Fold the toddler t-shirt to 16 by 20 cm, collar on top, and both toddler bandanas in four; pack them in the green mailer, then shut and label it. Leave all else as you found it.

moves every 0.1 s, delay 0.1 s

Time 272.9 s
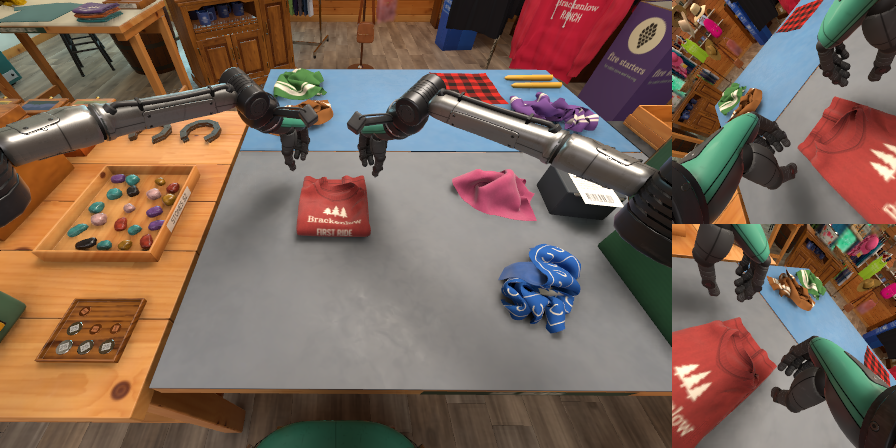C549 R523598379501600498463502593026t515526625i521567625m504567625r487568622l472570609e588544294 L481597384500600500463500407026t515474624i521433625m504433625r488432622l472430609e419534296 E500543

R490507482497500499500
R491507482496500499500
R492508484496500498500
R492509487496500498500
R493510490496500498500
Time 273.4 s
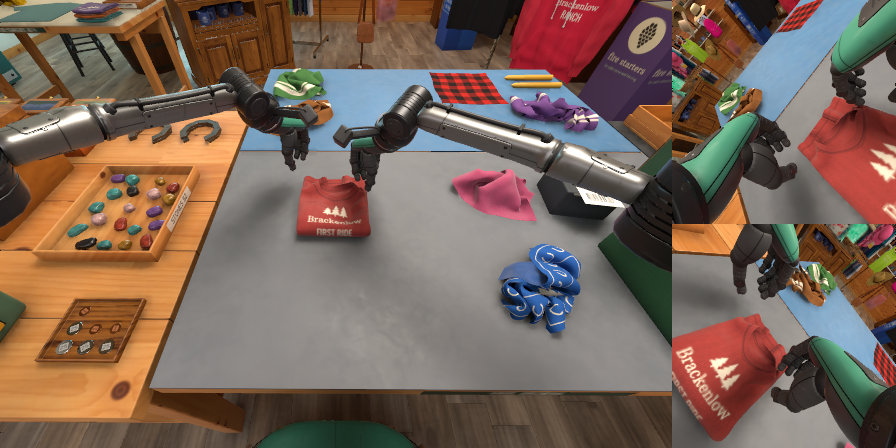C549 R519602371504600492463509592026t515526625i521567625m504567625r487568622l472570609e587545294 L481597384500600500463500407026t515474624i521433625m504433625r488432622l472430609e419534296 E500543

R494512492496500499500
R495513493497500499500
R496514494497500499500
R497512496497500499500
R498509499497500499500
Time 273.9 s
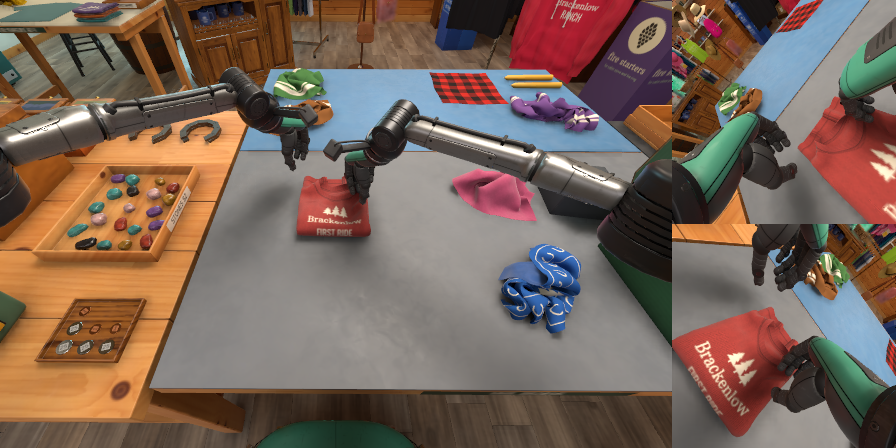C549 R516609368506599485463516592026t515526625i521567625m504567625r487568622l472570609e585548295 L481597384500600500463500407026t515474624i521433625m504433625r488432622l472430609e419534296 E500543

R499505503498500499500
R500502508
R500501513
R499500516
R500500518
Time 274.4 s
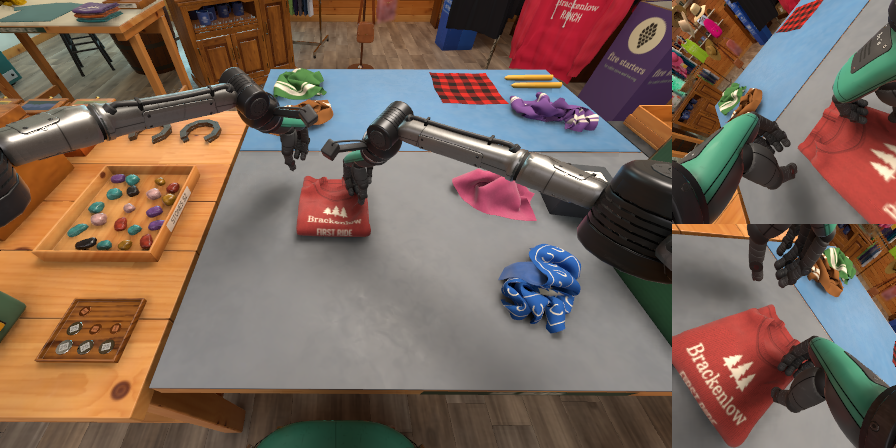C549 R516610372507598484463518591026t515526625i521567625m504567625r487568622l472570609e579548296 L481597384500600500463500407026t515474624i521433625m504433625r488432622l472430609e419534296 E500543

R500500518
R500501518
R500501517
R500501516
R500500513
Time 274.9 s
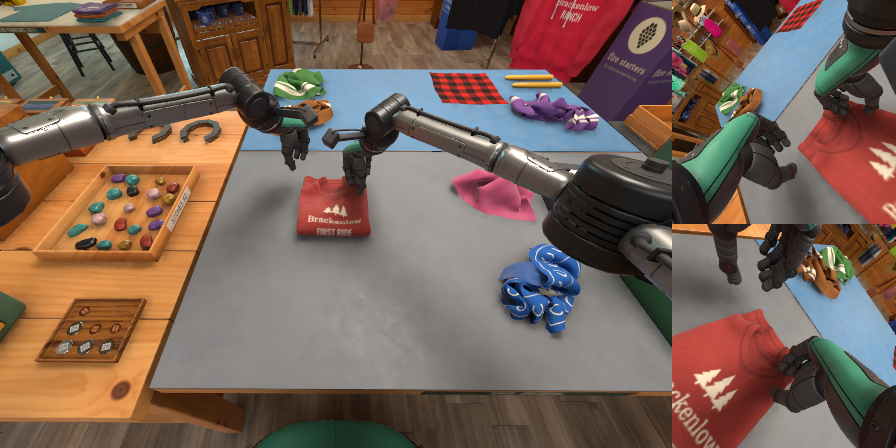C549 R516611381506598484463518591026t515526625i521567625m504567625r487568622l472570609e571548298 L481597384500600500463500407026t515474624i521433625m504433625r488432622l472430609e419534296 E500543

R500500509502500500500
R501497505504501501500e504497501
R503494502505501502500
R506490500506501503500
R507487499506501503500
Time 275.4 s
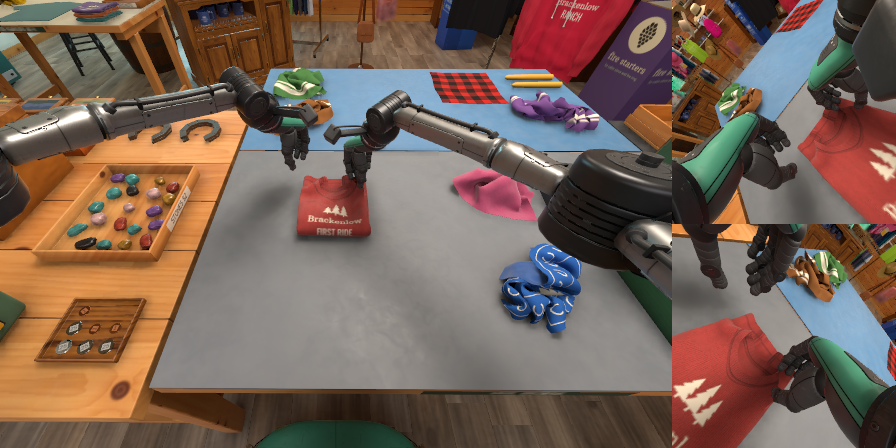C549 R517608384504600491464510593026t515526625i521567625m504567625r487568622l472570609e573547298 L481597384500600500463500407026t515474624i521433625m504433625r488432622l472430609e419534296 E500543

R507485499506501502500
R507484500505501502500
R507485500505501502500
R507486499504501502500
R505490499503501501500
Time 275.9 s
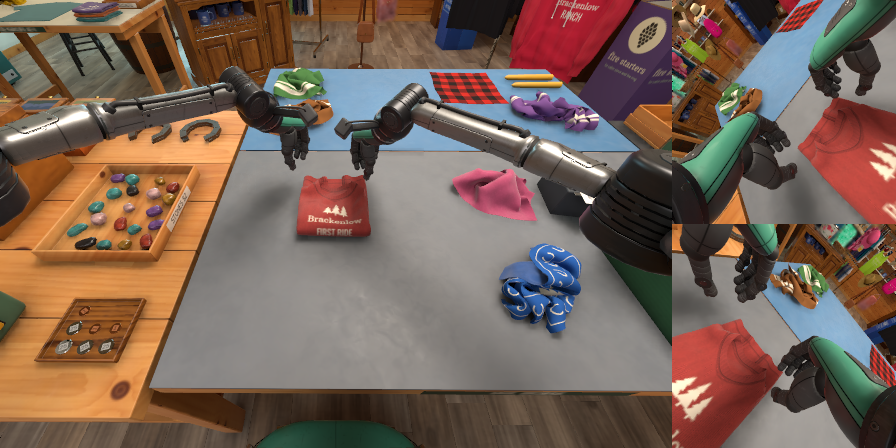C549 R520602384501600499465501594026t515526625i521567625m504567625r487568622l472570609e582545296 L481597384500600500463500407026t515474624i521433625m504433625r488432622l472430609e419534296 E500543

R503495499
hold
R500500500
hold
R501499499t500498500i500502500m500502500r500502500l500502500 L500499499t500503500i500497500m500497500r500497500l500497500
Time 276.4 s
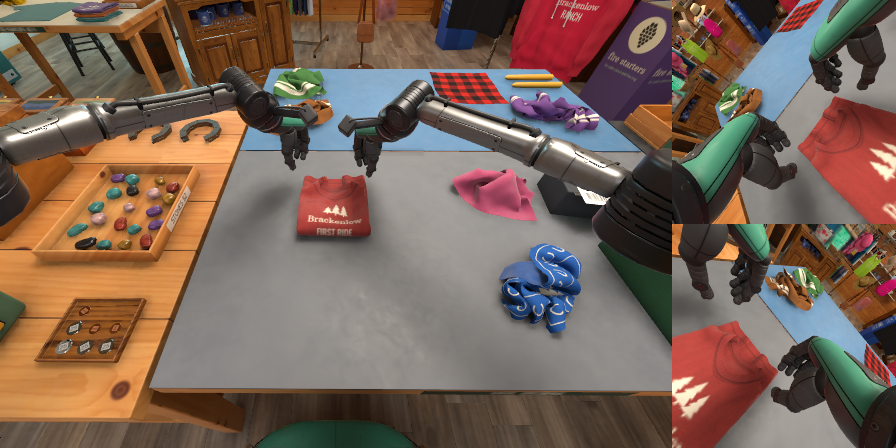C549 R521601384500600500466500594026t515526625i521567625m504567625r487568622l472570609e583545296 L481597384500600500463500407026t515474624i521433625m504433625r488432622l472430609e419534296 E500543

R504495493t500493500i500507500m500507500r500507500l500507500 L498496493t500507500i500493500m500493500r500493500l500493500
R508491487 L496493486
R512486481 L494491480
R514485476e527491489 L493490476
R515484473 L493489473
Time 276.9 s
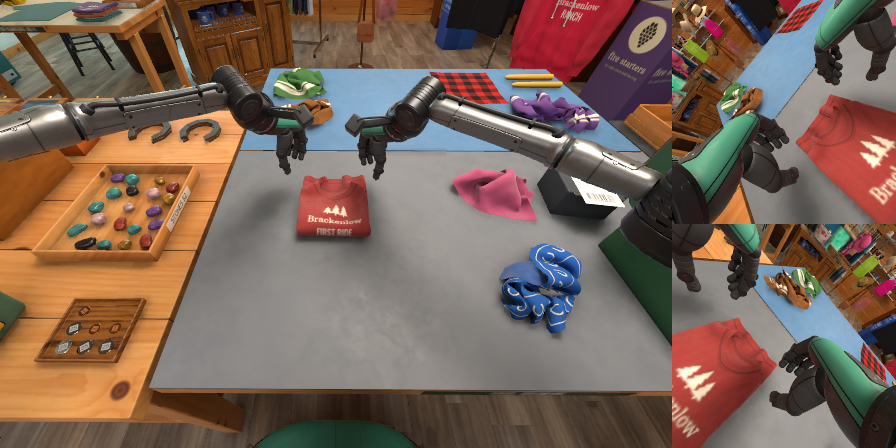C549 R525596377500600501466499594040t515520625i521574625m504574625r487575622l472576609e592543292 L479594377500600500463500407040t515481624i521426625m504426625r487425622l472423609e412532292 E500543

R516484470 L492489471
R517485468 L493490468e476491484
R518488465 L493491466
R519492463 L494495464500502500500
R519495462499501500500 L495497463
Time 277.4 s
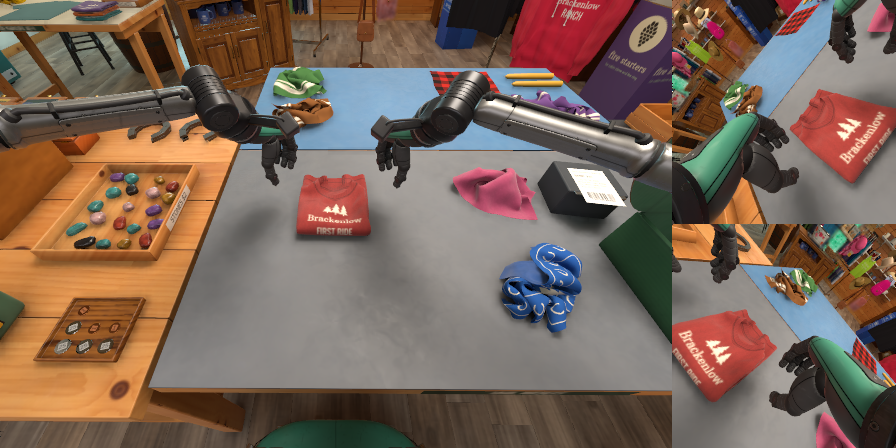C549 R534589361500600501466499594040t515519625i521574625m504574625r487575622l472576609e607540282 L475589361500600501462501407040t515481624i521426625m504426625r487425622l472423609e400528284 E500543

R518498460499502500500e526494473 L496500462499503500500
R517500460499503500500e525493472 L496500462499504500500
R517500460499503500500 L496500462499505500500
R517501460 L497501463499505501500
R515500462499502500500 L498500465499504501500
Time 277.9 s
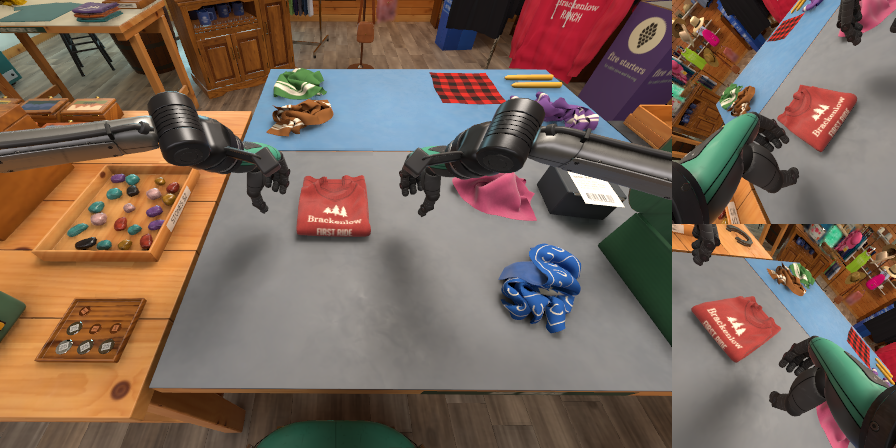C549 R543589339500600501470499595040t515519625i521574625m504574625r487575622l472576609e620538268 L473589340500600501455501411040t515481624i521426625m504426625r487425622l472423609e390529274 E500543

R514500464499502500500 L498500467499504500500
R512500467499502500500 L498500469499504500500
R511500469499502500500 L499500472500503500500e491498486
R509500473499502500500 L499500476500503500500
R508500478 L500500481
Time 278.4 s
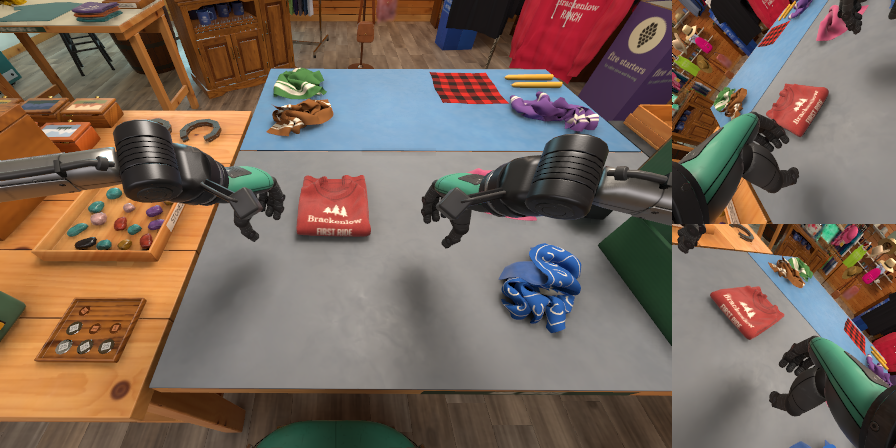C549 R549589323500600500474500597040t515519625i521574625m504574625r487575622l472576609e627536254 L472589326500600501450501413040t515481624i521426625m504426625r487425622l472423609e385529266 E500543

R505499488 L500500488
R501500495
hold
hold
hold
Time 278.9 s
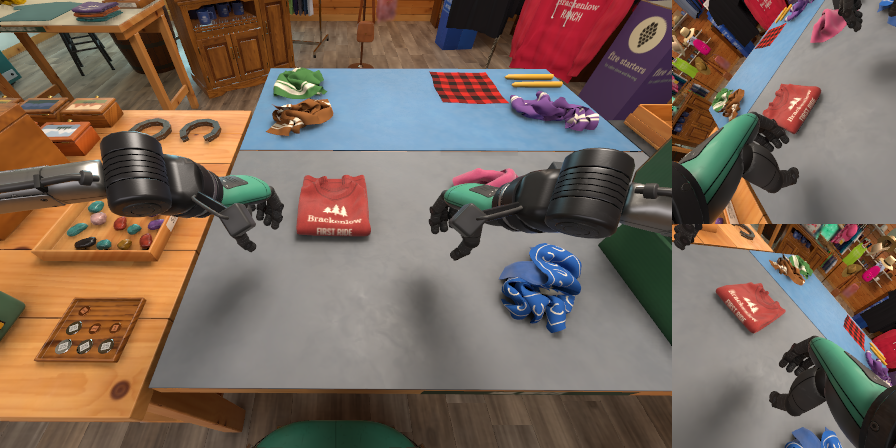C549 R549589321500600500474500597040t515519625i521574625m504574625r487575622l472576609e628535251 L472589324500600500450500413040t515481624i521426625m504426625r487425622l472423609e384529264 E500543

L500499500 B499498500
B498493500
B495485500
B493477500
B490469499
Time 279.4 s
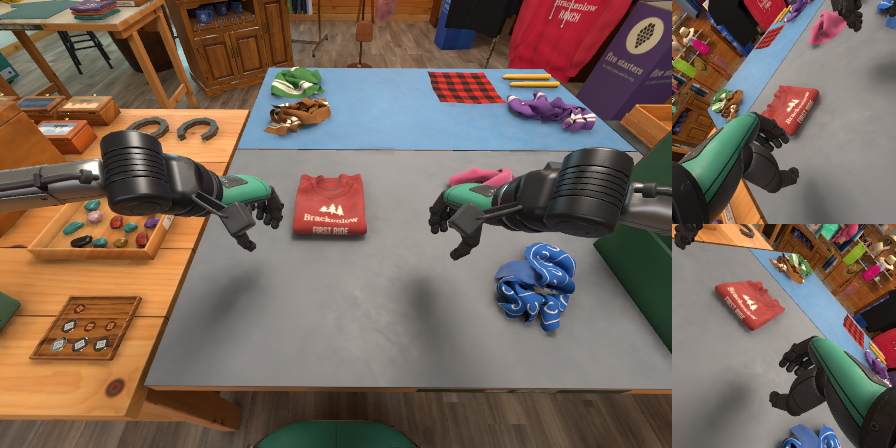C549 R550589321500600500474500597040t515519625i521574625m504574625r487575622l472576609e627535251 L472589324500600500450500413040t515481624i521426625m504426625r487425622l472423609e383529265 E500543

B488462499
R502500500 B486456499
B485452499
B484449499
B483448499
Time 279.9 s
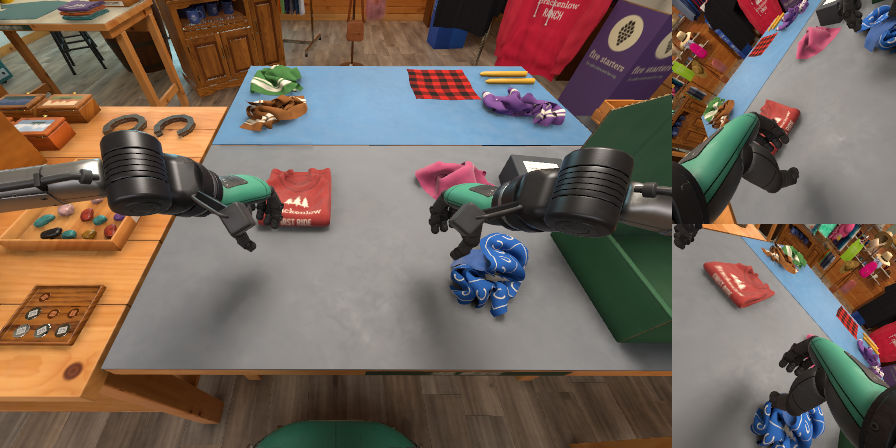C549 R550589321500600500474500597040t515519625i521574625m504574625r487575622l472576609e628535251 L472589324500600500450500413040t515481624i521426625m504426625r487425622l472423609e384529264 E500543

B483447499
B483448499
B484451500
B486455499
B488460499
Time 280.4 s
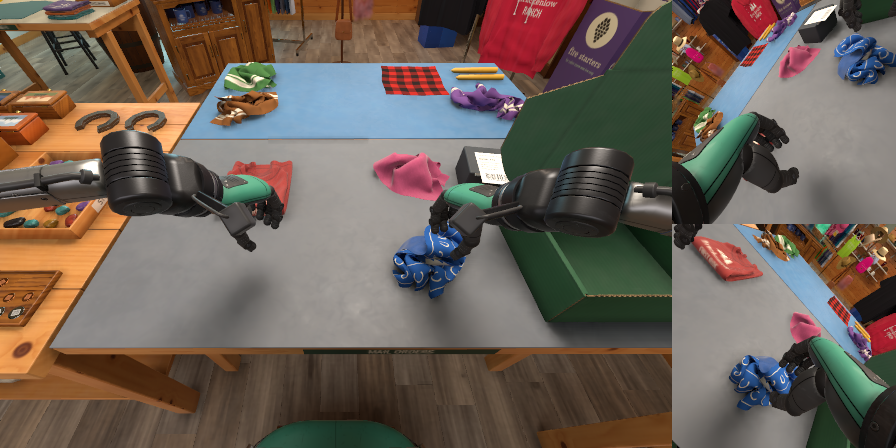C549 R549589321500600500474500597040t515519625i521574625m504574625r487575622l472576609e627535251 L472589324500600500450500413040t515481624i521426625m504426625r487425622l472423609e383529265 E500543

B489466499
B491474500
B494482500
B497490500
hold
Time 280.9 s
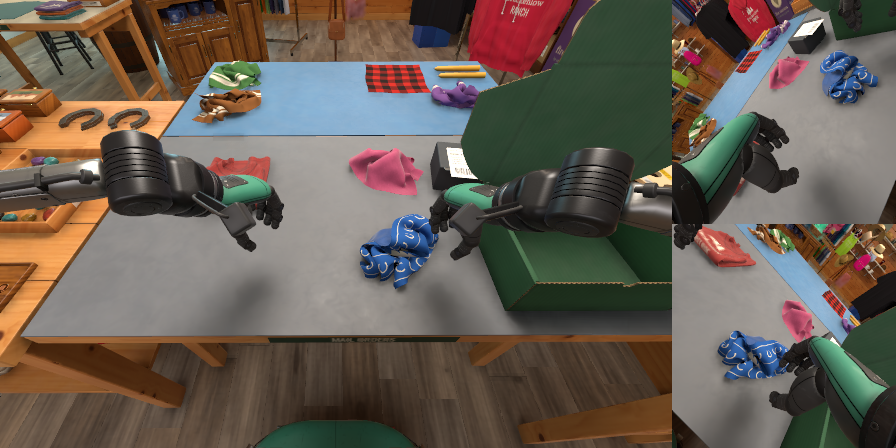C549 R549589322500600500474500597040t515519625i521574625m504574625r487575622l472576609e627535251 L472589324500600501450500413040t515481624i521426625m504426625r487425622l472423609e383529265 E500543

hold
hold
hold
hold
L506500502500503500500t500499500r500502500l500502500
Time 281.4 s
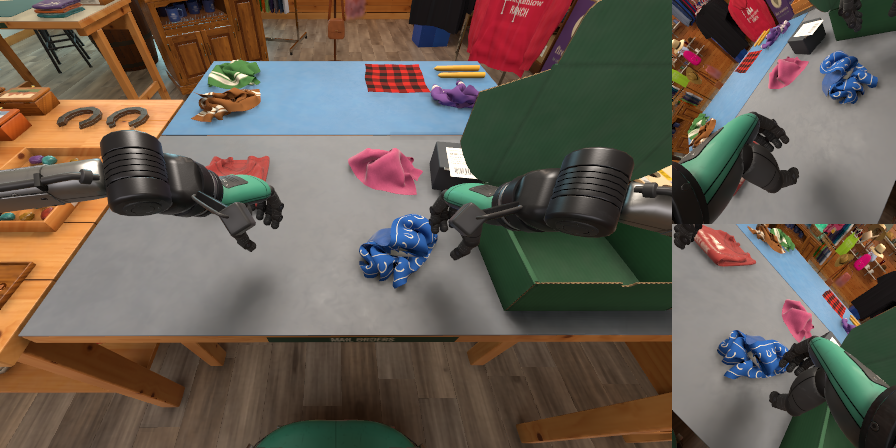C549 R550589321500600500474500597040t515519625i521574625m504574625r487575622l472576609e628535251 L472589324500600500450500413040t515481624i521426625m504426625r487425622l472423609e384529265 E500543

L511500506500506500500t500494500i500503500m500502500
L516500508500508500500t500498500i500502500
L519501509500509500500t500493499i500503499m500502499
L521502509500511500500t500501500i500499500m500501500
L523502510500512500500i500499500
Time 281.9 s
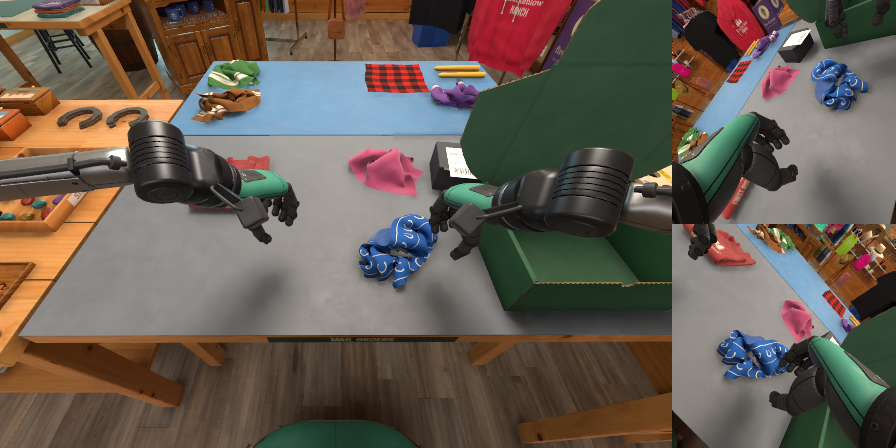C549 R550589321500600500474500597040t515519625i521574625m504574625r487575622l472576609e628535251 L480590328500600500438500421032t515475624i521429625m504428625r488427622l472425609e389529272 E500543

L525503511500513500500
L526504511500514500500
L527506511500514500500e521499522
L528506511500515499500
L529506510500515499500
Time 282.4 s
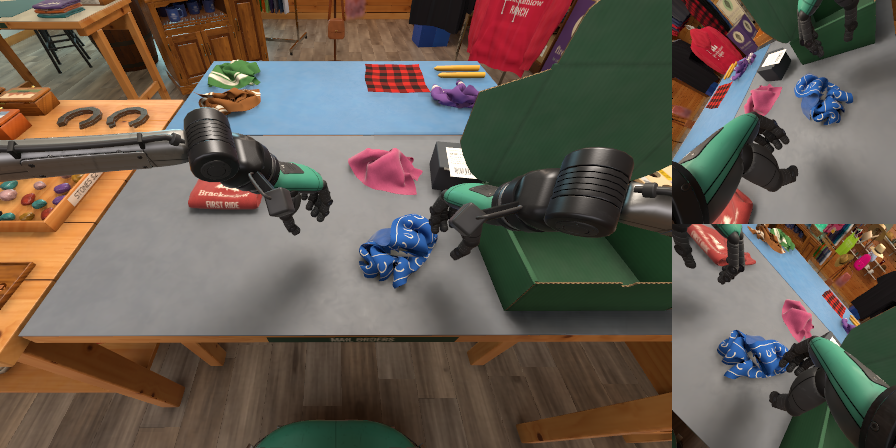C549 R550589321500600500474500597040t515519625i521574625m504574625r487575622l472576609e628535251 L493592333499600500421499438035t515478624i521428625m504428625r488427622l472425609e399529283 E500543

L529507510501515500500m500499500
L529507509501515500500
L528508508500514500500
L527509508500513499500
L526511507500512499500
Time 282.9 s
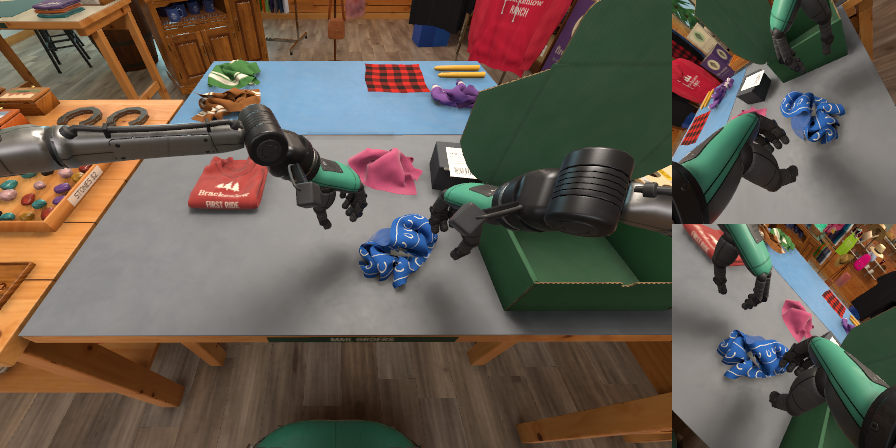C549 R550589321500600500474500597040t515519625i521574625m504574625r487575622l472576609e628535251 L509597338500600500407500462036t515478624i521428625m504427625r488427622l472425609e411532292 E500543

L525512506500511499500e525508512
L524512505500510500500
L521512505501509500500
L519512504501508500500
L516510504501507499500
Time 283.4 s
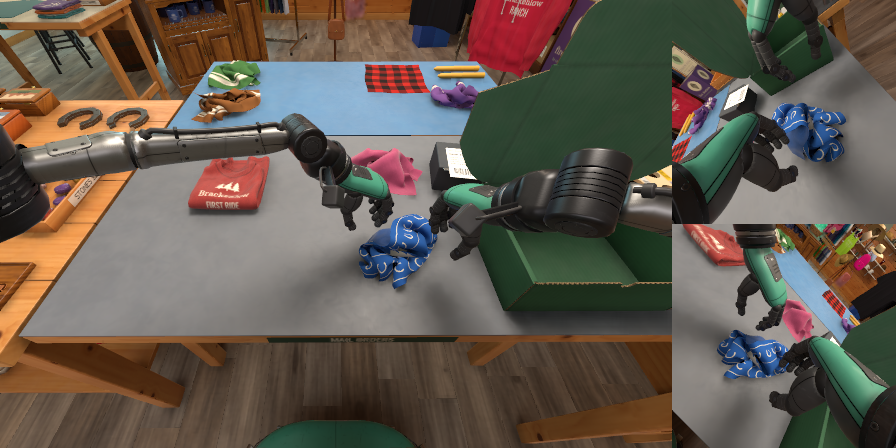C549 R550589321500600500474500597040t515519625i521574625m504574625r487575622l472576609e628535251 L520603341500600500402500478036t515478624i521428625m504427625r488427622l472425609e423538297 E500543

L514508503500506500500
L508506501
L503502500500501500500
hold
hold
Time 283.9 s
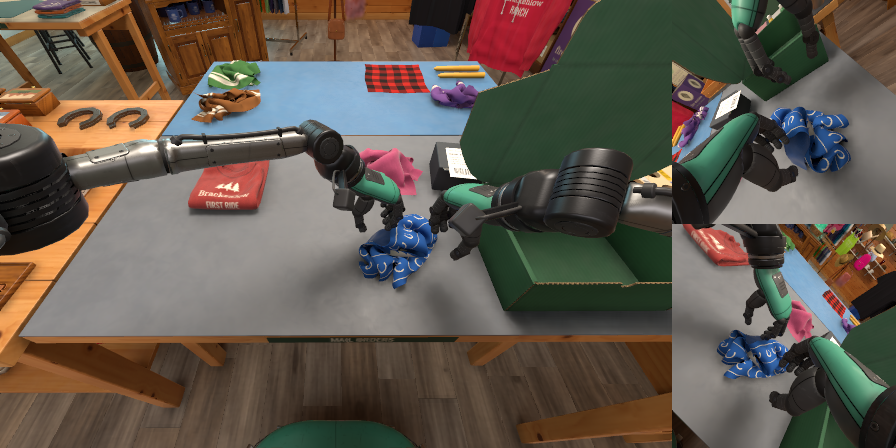C549 R550589321500600500474500597040t515519625i521574625m504574625r487575622l472576609e628535251 L523605341500600500402500482036t515478624i521428625m504427625r488427622l472425609e428540298 E500543

hold
L498502500500501500500t500496500i500504500m500505500r500504500l500504500
L497505500500502500500
L496508501500502500500i500504500
L497509501500503500500t500493498i500503499m500502499
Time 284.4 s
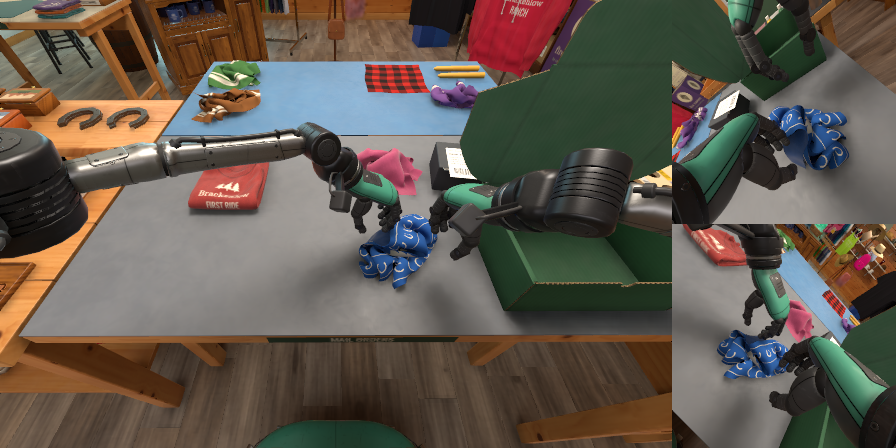C549 R550589321500600500474500597040t515519625i521574625m504574625r487575622l472576609e628535251 L522607342500600500401500484028t515475624i521431625m504432625r488431622l472429609e427542298 E500543

L498510500500504500500t499500500i500501500m500501500
L500511500500504500500t500495499i500502500m500502500
L502511500t501489497i500505499m500504499
L505511500t500502501i500499501m500499500
L507511500
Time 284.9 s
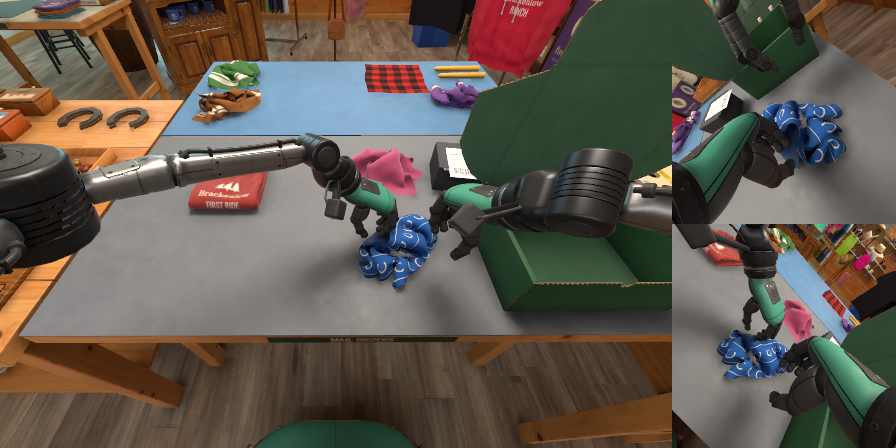C549 R550589321500600500474500597040t515519625i521574625m504574625r487575622l472576609e628535251 L523613342500600500401500489019t515468623i521434625m504434625r488431622l472429609e429545298 E500543

L508510500i500497501
L506509500
L502509499
L500508499
L499507500e501501500
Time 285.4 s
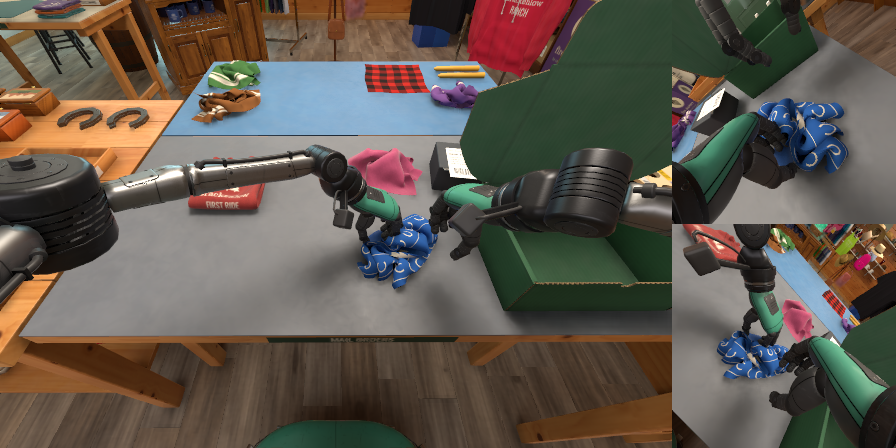C549 R550589321500600500474500597040t515519625i521574625m504574625r487575622l472576609e628535251 L525617342500600500401500489026t515474624i521433625m504432625r488431622l472429609e432548298 E500543

L500504501e501499501
Li500499500
hold
hold
Li500498501
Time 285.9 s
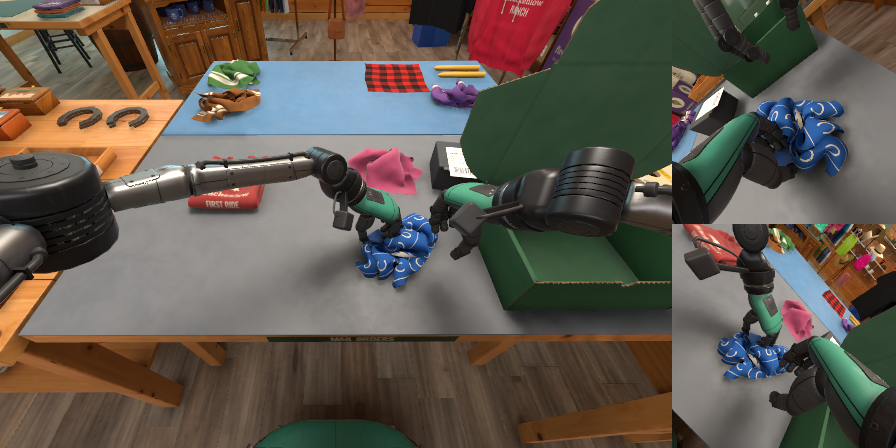C549 R550589321500600500474500597040t515519625i521574625m504574625r487575622l472576609e628535251 L525618342500600500401500489026t515474625i521433625m504432625r488431622l472429609e433547298 E500543

Lt500494500i500503501m500504501r500505500l501505500
Lm500504500
L499503500i500505500m500505500r500506500l500505500
Lt500495500i500507500m500506500r500506500l500505500
Lt500495500i500507500r500506500
Lt500495500i500507500m500505500r500506500l500505500
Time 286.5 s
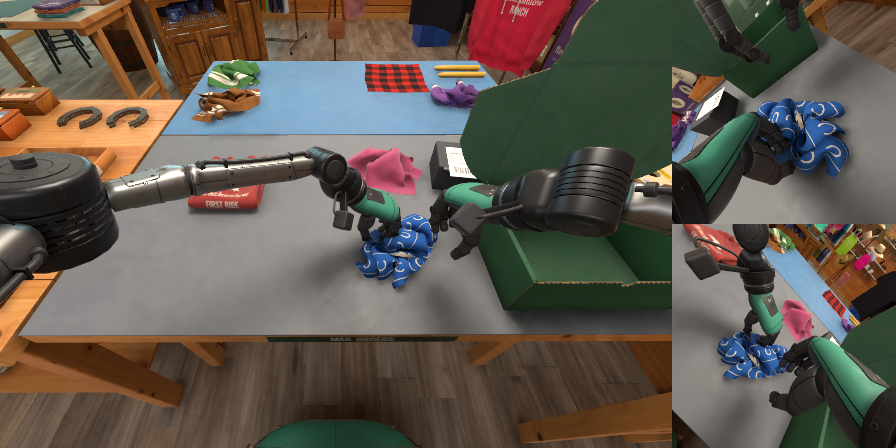C549 R550589321500600500474500597040t515519625i521574625m504574625r487575622l472576609e628535251 L525617342500600500401500489013t515467625i521439626m504439626r488439622l472436609e432547298 E500543

Lt500495500i500507500m500506500r500506500l500504500
Lt500495500i500508499m500506500r500506500l500504500
Lt500495500i500508499m500506500r500506500l500505500
Lt500494500i500507499m500506500r500506500l500505500
L498503499t500493499i500506498m500506499r500506500l500505500
